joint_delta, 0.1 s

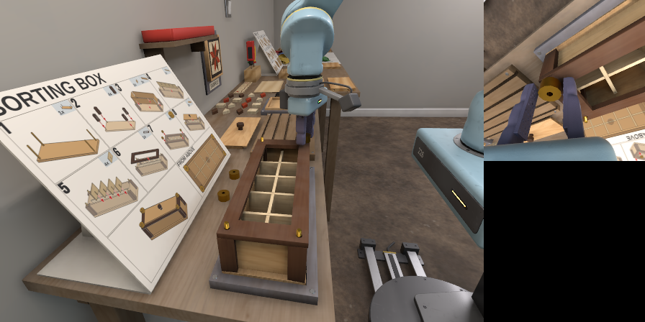R joints -8 29 2 127 -8 28 25, 449 66 87, 0 1 -100, 37 93 1, 32. Torso joints 528. Base. Camera 443 574 297, 23 -86 -46, -97 -22 -7

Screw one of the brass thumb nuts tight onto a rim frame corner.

R558498574512413498303500
